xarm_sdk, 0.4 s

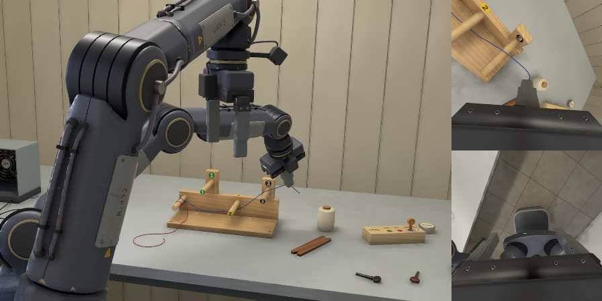R 375 38 1166, 0 0 -100, 0 -100 0, 110. L 732 451 953, 44 38 -82, 87 5 49, 0. Camera 42 -769 1347, 37 90 -22, 93 -38 2
right.set_servo_cartesian([375.3, 37.8, 1165.6, 180.0, 0.1, 0.0])
right.set_gripper_position(850)
left.set_servo_cartesian([732.2, 450.9, 953.0, 149.1, -18.0, 103.5])
left.set_gripper_position(0)

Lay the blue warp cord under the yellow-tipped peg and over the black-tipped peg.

right.set_servo_cartesian([375.2, 38.3, 1165.6, 180.0, 0.0, 0.0])
left.set_servo_cartesian([732.4, 451.5, 902.2, 146.1, -12.9, 112.6])
left.set_gripper_position(3)
